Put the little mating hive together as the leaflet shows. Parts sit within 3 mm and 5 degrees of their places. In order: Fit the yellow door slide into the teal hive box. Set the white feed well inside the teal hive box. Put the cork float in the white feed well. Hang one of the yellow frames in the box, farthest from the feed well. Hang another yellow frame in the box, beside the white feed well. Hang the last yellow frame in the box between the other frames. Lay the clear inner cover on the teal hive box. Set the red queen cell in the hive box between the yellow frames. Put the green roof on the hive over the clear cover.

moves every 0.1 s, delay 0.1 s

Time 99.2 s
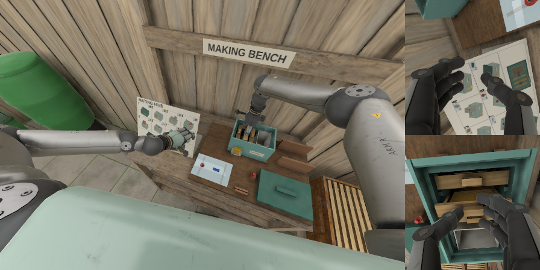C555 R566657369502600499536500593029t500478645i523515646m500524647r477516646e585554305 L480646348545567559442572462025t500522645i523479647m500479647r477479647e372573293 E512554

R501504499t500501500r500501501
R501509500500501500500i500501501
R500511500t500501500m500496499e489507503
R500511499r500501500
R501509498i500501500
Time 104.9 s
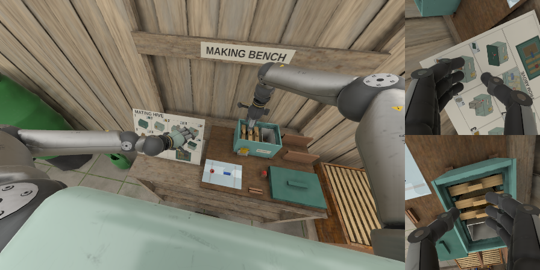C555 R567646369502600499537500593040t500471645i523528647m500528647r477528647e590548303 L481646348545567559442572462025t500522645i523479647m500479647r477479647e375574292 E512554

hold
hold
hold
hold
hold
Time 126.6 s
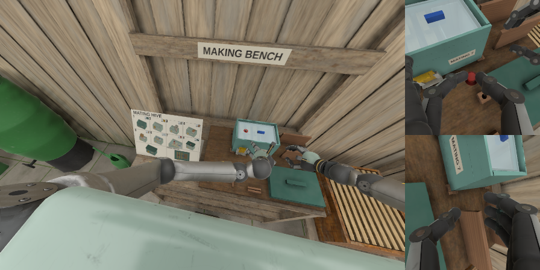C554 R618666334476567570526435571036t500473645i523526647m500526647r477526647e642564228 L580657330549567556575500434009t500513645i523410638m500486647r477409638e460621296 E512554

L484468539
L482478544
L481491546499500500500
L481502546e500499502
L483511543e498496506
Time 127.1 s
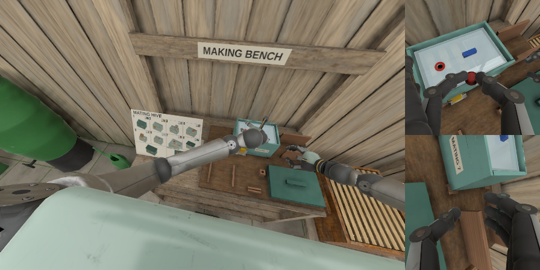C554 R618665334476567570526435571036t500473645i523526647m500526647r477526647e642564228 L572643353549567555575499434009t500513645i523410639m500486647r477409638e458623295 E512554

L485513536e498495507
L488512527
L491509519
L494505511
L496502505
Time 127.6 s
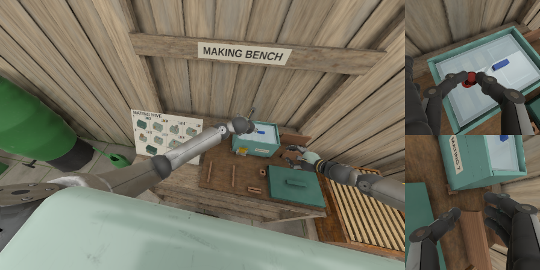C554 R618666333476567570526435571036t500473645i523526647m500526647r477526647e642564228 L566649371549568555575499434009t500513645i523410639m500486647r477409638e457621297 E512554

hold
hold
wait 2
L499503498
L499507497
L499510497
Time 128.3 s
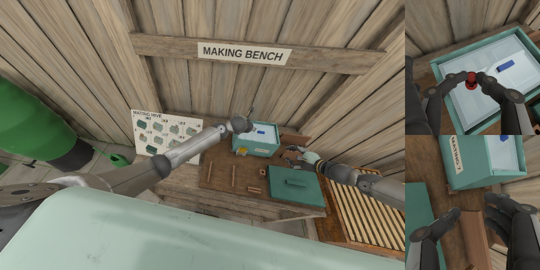C554 R618666333476567570526435571036t500473645i523526647m500526647r477526647e642564228 L565651373549568555575499434009t500513645i523410639m500486647r477409638e456621297 E512554

L499510498
L498510499
L498509499
L499508499
L499507499
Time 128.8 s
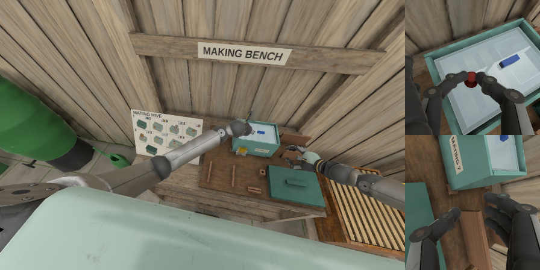C554 R618666333476567570526435571036t500473645i523526647m500526647r477526647e642564228 L565656372549568555575499434009t500513645i523410639m500486647r477409638e456622296 E512554

L499506499
L499504499
Lt500496499m500508497
hold
L498499499
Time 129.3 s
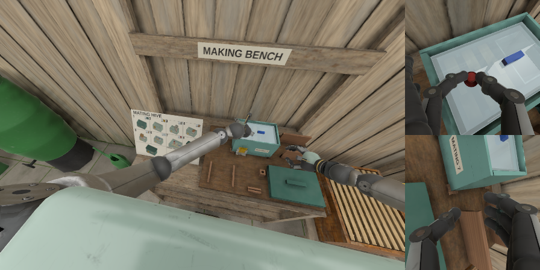C554 R618666333476567570526435571036t500473645i523526647m500526647r477526647e642564228 L565660372549568555575499434009t500513645i523410639m500486647r477409638e456622296 E512554

Le501498504
hold
hold
Lt500497499m500506498
Lt500499499m500502499
Lt500501500m500499500
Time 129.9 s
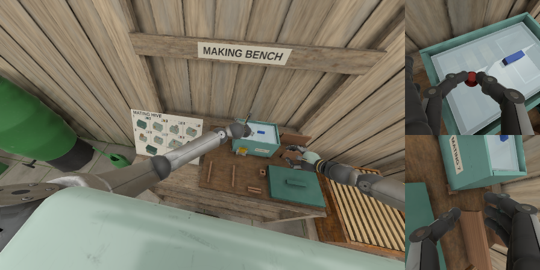C554 R618665333476567570526435571036t500473645i523526647m500526647r477526647e642564228 L565660372549568555575499434010t500514646i523410639m500486647r477409638e456622297 E512554

hold
Lt500501500m500499500
Lt500501500m500499500
Lt500504500m500497500
Lt500507500i500496497m500494500r500496497
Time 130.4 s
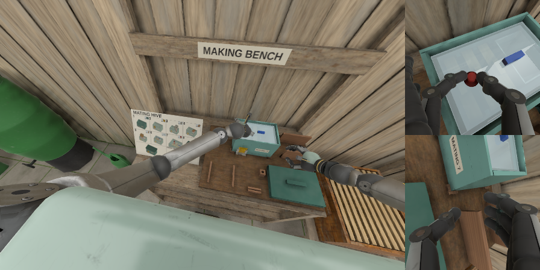C554 R618665333476567570526435571036t500473645i523526647m500526647r477526647e642564228 L565660372549568555575499434013t500515646i523410639m500484647r477409638e456622297 E512554

Lt500509499i500492494m500492499r500492494
Li500491493m500495499r500491493
Li500492494r500492494
Li500494496r500495496
hold
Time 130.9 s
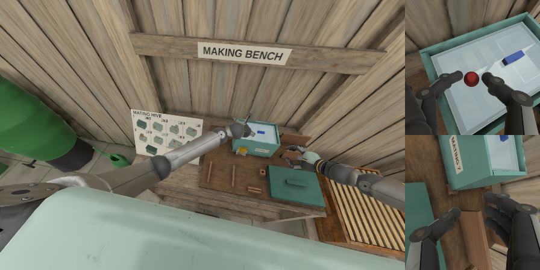C554 R618665333476567570526435571036t500473645i523526647m500526647r477526647e642564228 L565660372549568555575499434029t500524645i523400631m500477646r477399631e456622297 E512554

Li500499499r500499499
Li500499499r500498498
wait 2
E492500
E469499
E436497
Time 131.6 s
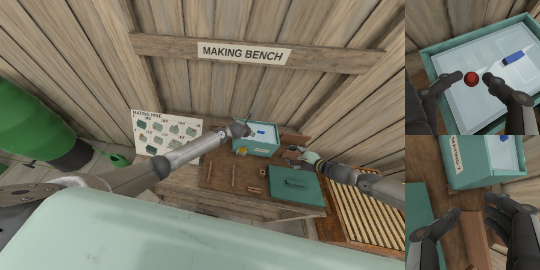C554 R617665334476567570526435571036t500473645i523526647m500526647r477526647e642564229 L564660373549568555576499435030t500525645i523399631m500477646r477399631e455622296 E511554

E403495
E379494
R499499499 E372494
E382495
E407496
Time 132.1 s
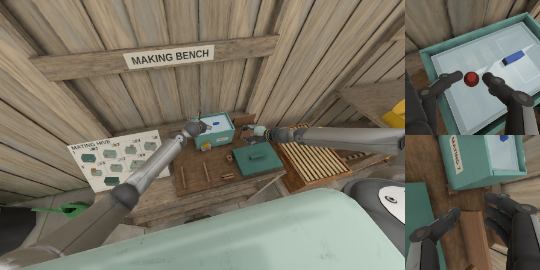C553 R555666378446567551489435575036t500473645i523526647m500526647r477526647e626564297 L489660387517568572598499478030t500525645i523399631m500477646r477399631e430622268 E483553

E442497
hold
hold
hold
hold
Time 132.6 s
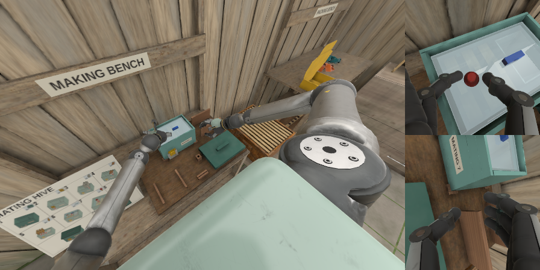C552 R504666388432567530465435567036t500473645i523526647m500526647r477526647e598565334 L440660375493568573599499511030t500525645i523399631m500477646r477399631e421622244 E464552

hold
hold
R504500496499500499500 L501495494
R509502493499500496500 L501490489
R512503491498500493500 L501484482
R514503491497501490500 L500478477
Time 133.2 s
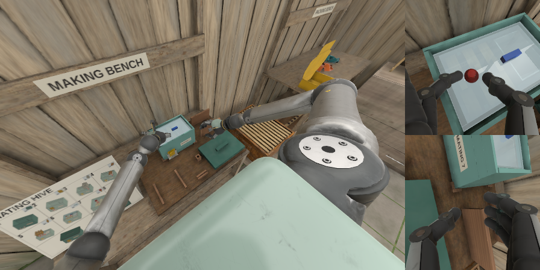C552 R506667386435570529463437568036t500473645i523526647m500526647r477526647e598564334 L439658372493568573599499511030t500525645i523399631m500477646r477399631e421623241 E464552

R516504490495501487500 L494473471500499501500
R518506488494501484500 L488470466e492507479
R519506488494501482500 L483468464500498502500
R519506488494501482500 L480466463500496503500
R520507488494501482500 L480466462499496503500
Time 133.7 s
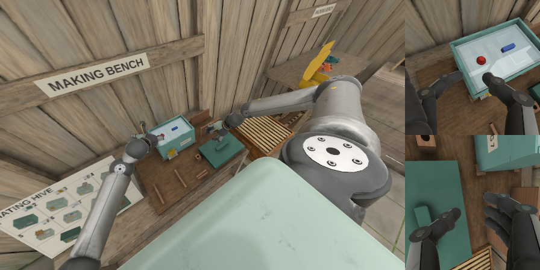C552 R516671381457587522450456574036t500473645i523526647m500526647r477526647e599562334 L434643356489567573599501513030t500525645i523399630m500477646r477399631e417628230 E464552

R521507487494501482500 L480466461499496503500
R520507488494501483500e483497513 L479470460500496504500
R518506489494501484500 L478475457500496504500
R516505490495501487500 L475485455500496504500
R514504490497500490500 L475495454500496504500
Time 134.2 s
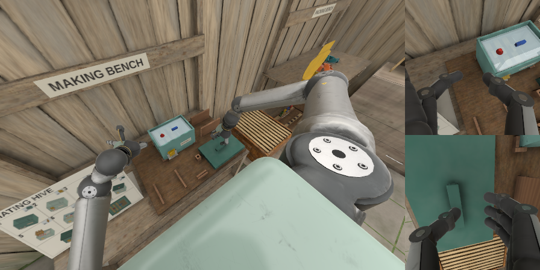C552 R527676375486598512442482579036t500473645i523526647m500526647r477526647e592561339 L422627334480566572598508520030t500525645i523399630m500477646r477399631e422633217 E464552

R512504491498500494500 L475506452500496504500
R508502493 L477515454500496504500
R505501495 L478520458499496503500
L479523463499497503500e447469450
L482524466500497502500e444460453
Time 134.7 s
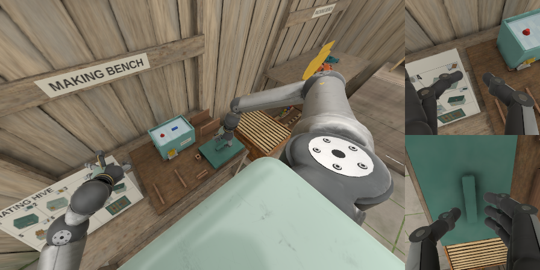C552 R533677372493599509441488580036t500473645i523526647m500526647r477526647e591561340 L409634311470565570595514527030t500525645i523399630m500477646r477399631e412632192 E464552

L481524466500498502500e452457458
L485520470500499501500e472467468
L488515476
L492511483
L495507489
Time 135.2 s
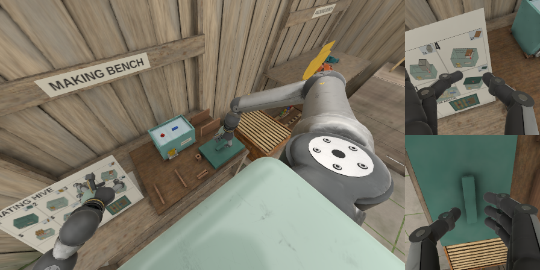C552 R533677372493599509441488580036t500473645i523526647m500526647r477526647e592561340 L401644296467564569594517530030t500525645i523399630m500477646r477399631e392612171 E464552

L497503494
hold
L500500499
hold
hold
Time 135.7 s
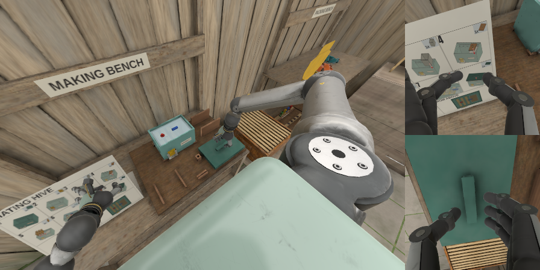C552 R533677372493599509441488580036t500473645i523526647m500526647r477526647e592561340 L399646294467564569594517530030t500525645i523399630m500477646r477399631e391610168 E464552

hold
hold
L501500498
hold
L501500499
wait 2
R500506499
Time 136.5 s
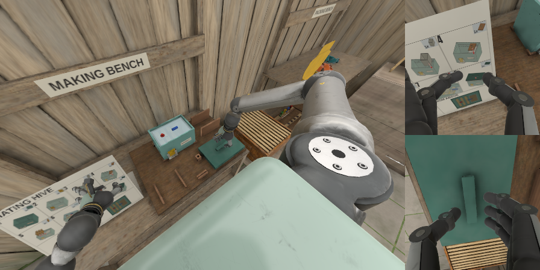C552 R533677372493599509441488580036t500473645i523526647m500526647r477526647e592561340 L400646295467564569594517530030t500525645i523399630m500477646r477399631e391610168 E464552

R501512499
R501515499500501501500
R501515499
R500514498
R500511499
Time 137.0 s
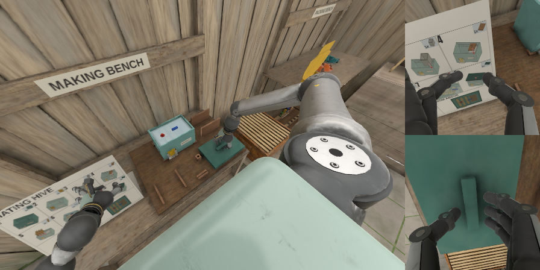C552 R533683372492599509441488580036t500473645i523526647m500526647r477526647e590563341 L400646295467564569594517530030t500525645i523399630m500477646r477399631e391610168 E464552

R500505499
hold
Rt500503500i500496500m500497500r500496500
Rt500504500i500494500m500495500r500495500
Rr500495500
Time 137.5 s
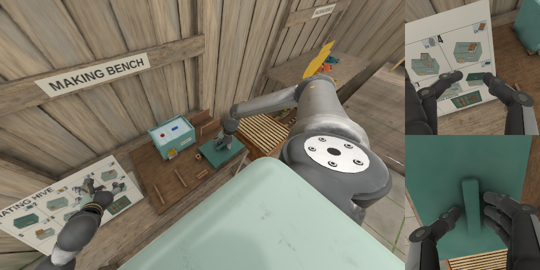C552 R533686372492599509441488580035t500473645i523525647m500526647r477526647e589565342 L400646295467564569594517530030t500525645i523399630m500477646r477399631e391610168 E464552

Rt500504501i500494500m500495500r500495500
Rt500504501i500497500m500495500r500495500
Rt500504500i500499499m500495500r500499500
Rt500505500m500499500
Rt500505500m500501500r500501500
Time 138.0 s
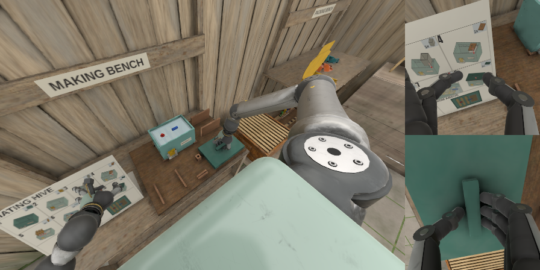C552 R533686372492599509442488580023t500479645i523519647m500519647r477520647e589565342 L400646295467564569594517530030t500525645i523399630m500477646r477399631e391610168 E464552

Rt500505500
Rt500505500
Rt500503499i500498500m500496499r500497499
Rt500508497i500494499m500492498r500492498
Rt500513493i500490497m500489496r500489496
Rt500515493m500489497
Rt500516493i500491497r500490497
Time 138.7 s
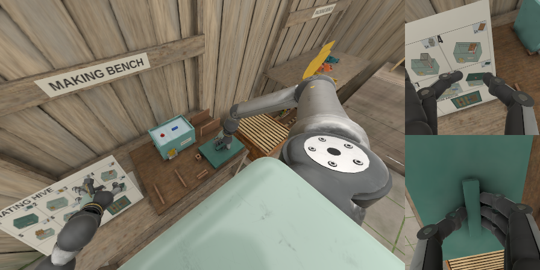C552 R533687372492599509441488580017t500484644i523519646m500519646r477519646e589565342 L400646295467564569594517530030t500525645i523399630m500477646r477399631e391610168 E464552

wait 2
R500493499
R499486499
R494477500
R490469500e501488501
R484460502
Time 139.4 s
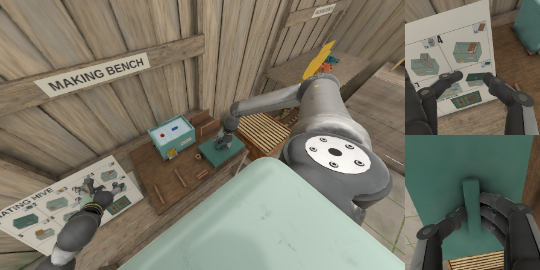C552 R532682372492599509441488580017t500484644i523518646m500518647r477519646e590563341 L400646294467564569594517530030t500525645i523399630m500477646r477399631e391610168 E464552

R481455502 L500500498
R479452502
R478449502
R476450502500500499500
R473452503e483484511
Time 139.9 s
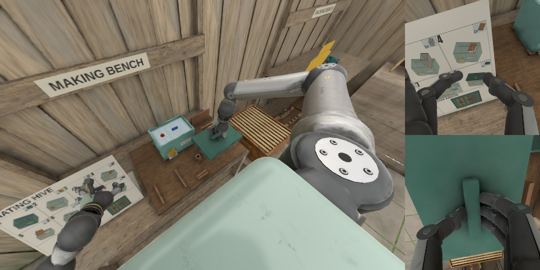C552 R522658374492599509442488580017t500484644i523518646m500518647r477519646e590556342 L400646294467564569594517530030t500525645i523399630m500477646r477399631e391610168 E464552

R465457504e473484515
R459466505e464486517
R453478506e457489518
R448486507501500500500e451492517
R446494506e447497515
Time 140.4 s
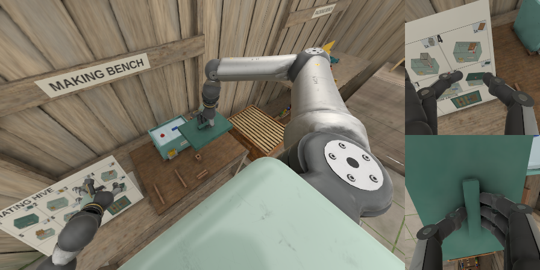C552 R502638377492599509442488580017t500484644i523518646m500518647r477519646e574549350 L400646294467564569594517530030t500525645i523399630m500477646r477399631e391610168 E464552

R447497506e445497511
R446499506
R447499507
R448498506e445494500
R453500506e446492496
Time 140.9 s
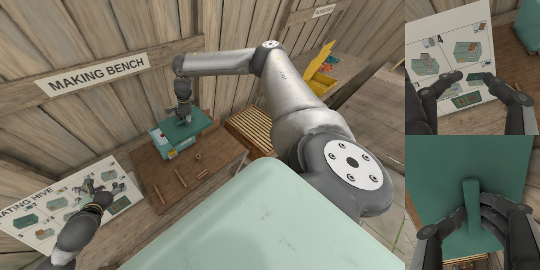C552 R473637382493599509442488580017t500484644i523518646m500518647r477519646e546547355 L400646294467564569594517530030t500525645i523399630m500477646r477399631e391610168 E464552

R461503505
R470510503
R482516502
R491519501
R498516501
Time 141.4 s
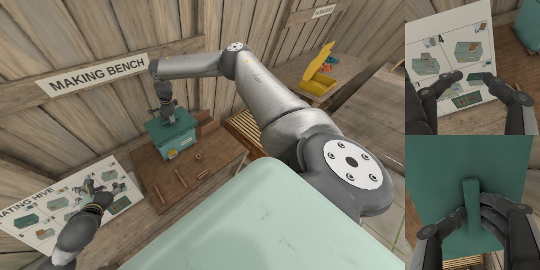C552 R454641384493599509442488580017t500484644i523518646m500518647r477519646e525548353 L400646294467564569594517530030t500525645i523399630m500477646r477399631e392610168 E464552

R500510500
R501504499
hold
hold
hold
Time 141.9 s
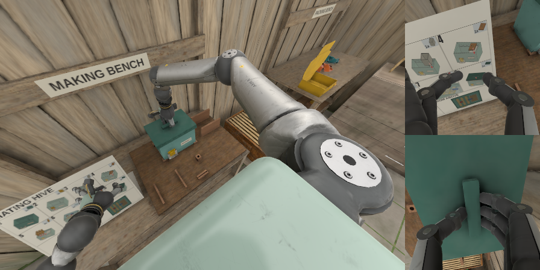C552 R452647385492599510442488580017t500484644i523518646m500518647r477519646e522551352 L400646294467564569594517530030t500525645i523399630m500477646r477399631e392610168 E464552

hold
hold
R503499500
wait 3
R501502500
R501505500
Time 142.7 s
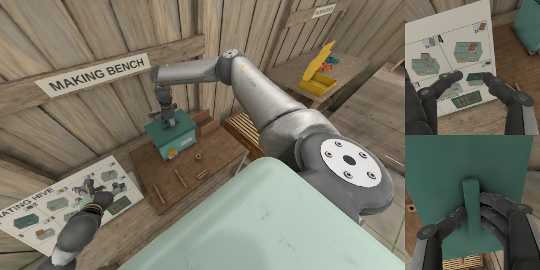C552 R453647385492599510442488580017t500484644i523518646m500518647r477519646e523551352 L400646294467564569594517530030t500525645i523399630m500477646r477399631e392610168 E464552

R502506500501501500500
R502506500
R501506499
R501506499
R501505499
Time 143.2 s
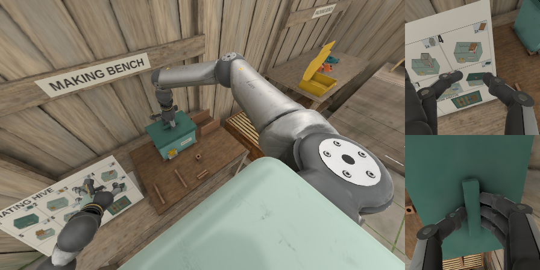C552 R453651385493599510442487581017t500484644i523518646m500518647r477519646e522554352 L400646294467564569594517530030t500525645i523399630m500477646r477399631e392610168 E464552

R501505499
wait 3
Rt500511496i500493498m500492498r500493498
Rt500504498i500498499m500497499r500498499
Rt500499500i500501500m500501500r500501500
R501500499
Rt500499500i500501500m500501500r500501500
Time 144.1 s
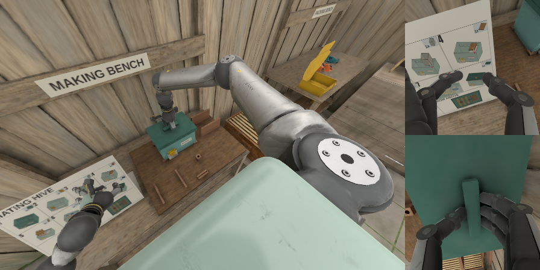C552 R453653385493599510442487581020t500482644i523519646m500519647r477520647e522555352 L400646294467564569594517530030t500525645i523399630m500477646r477399631e392610168 E464552

Ri500501500m500501500r500501500
Rt500497500i500503500m500503500r500503500
Rt500491500i500506500m500506500r500506500
Rt500489501m500505500r500505500
Rt500488501m500503500r500502500
R502500499t500489501i500501500
Rt500491501
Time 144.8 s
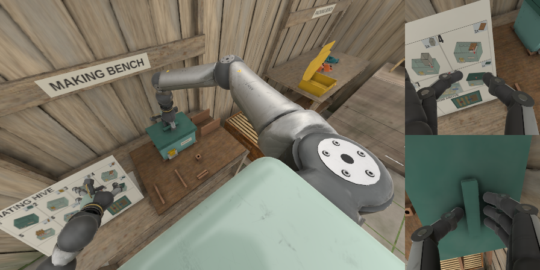C552 R452653386492599511442487581032t500476644i523525646m500525647r477526647e522555352 L400646294467564569594517530030t500525645i523399630m500477646r477399631e392610168 E464552

Rt500492501
Rt500494501
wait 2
R502494499t500497502
R502488499
R503481498500500501500t500502501e505489500
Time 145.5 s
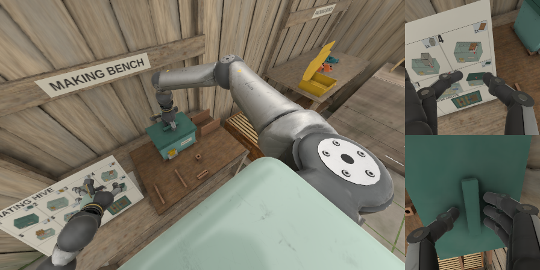C552 R453652385493599510442487581039t500469645i523526646m500525647r477525647e522554352 L400646294467564569594517530030t500525645i523399630m500477646r477399631e392610168 E464552

R506480496500500502500t500504500e511487503
R510485495502499506500t500505499
R514493494504499509500
R519499491504499513500
R522501489505499516500
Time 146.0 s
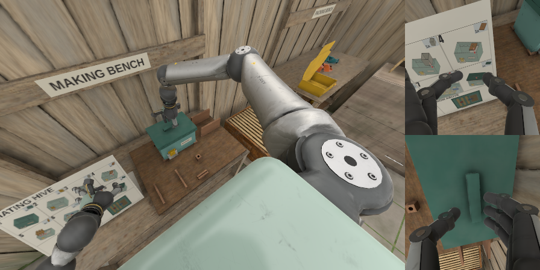C552 R456644384485598514443480580036t500472645i523526646m500525647r477525647e534550355 L400646294467564569594517530030t500525645i523399630m500477646r477399631e392610168 E464552

R524501488506499518500
R525501487506499519500
R525502487506498519500
R524502487506498518500
R523502487506499518500
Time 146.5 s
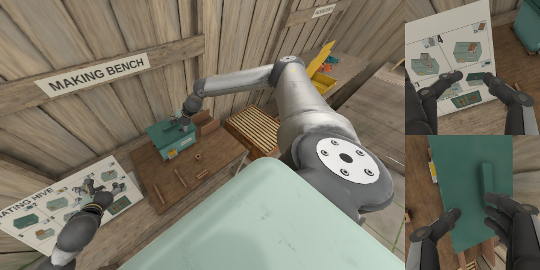C552 R467645378455586523452454574035t500473645i523526646m500525647r477525647e569557351 L400646294467564569594517530030t500525645i523399630m500477646r477399631e391610168 E464552

R521502489505499516500
R519502490504499513500
R517501491504499511500
R513500493
R510500494501500502500
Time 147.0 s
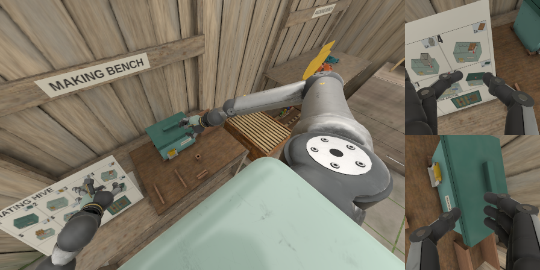C552 R477646373433568530465436568035t500473645i523526646m500525647r477525647e592562340 L400646294467564569594517530030t500525645i523399630m500477646r477399631e391610168 E464552

hold
hold
R500499499
hold
hold
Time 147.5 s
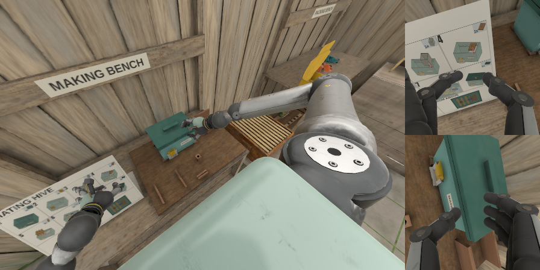C552 R480646372432567531466435568035t500473645i523526646m500525647r477525647e595562338 L400646295467564569594517530030t500525645i523399630m500477646r477399631e391610168 E464552

hold
hold
hold
hold
hold
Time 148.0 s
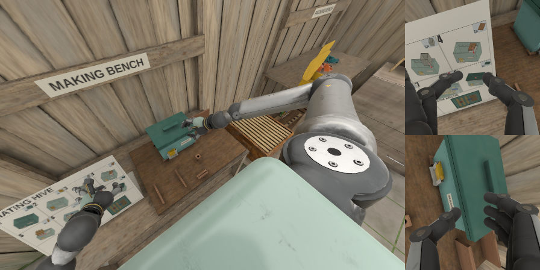C552 R480646372432567531466435568035t500473645i523526646m500525647r477525647e595562338 L400646295467564569594517530030t500525645i523399630m500477646r477399631e391610168 E464552

hold
hold
hold
hold
hold
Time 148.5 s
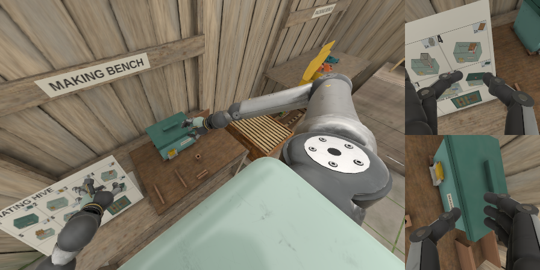C552 R480646372432567531466435568035t500473645i523526646m500525647r477525647e595562338 L400646294467564569594517530030t500525645i523399630m500477646r477399631e391610168 E464552

done
